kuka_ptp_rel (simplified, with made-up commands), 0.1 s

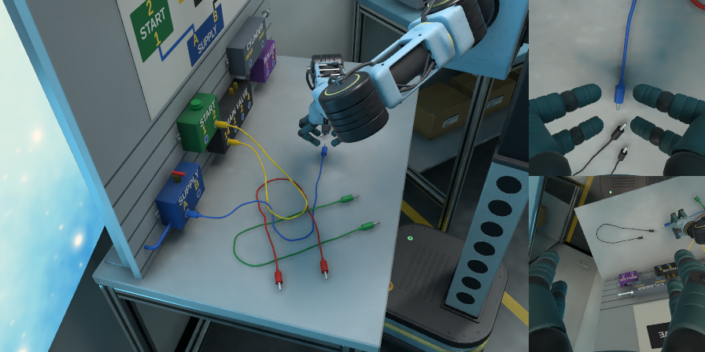R joints 164 18 -105 76 157 -115 -26, 280 -59 610, 0 0 -100, 0 100 0, 112, tips 19 -66 131, 19 66 131, -19 66 131, -19 -66 131. L joints 59 77 -90 133 64 -71 -95, 320 249 57, 2 -4 -100, 91 42 0, 25, tips 19 21 109, 19 -21 109, -19 -21 109, -19 21 109. Torso joints 793. Base. Camera -96 1108 835, 43 -59 -68, -85 -53 -7

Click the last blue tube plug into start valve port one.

L: PTP_REL {A1 -0.12, A2 -0.29, A3 0.00, A4 -0.30, A5 -0.10, A6 0.05, A7 0.03}
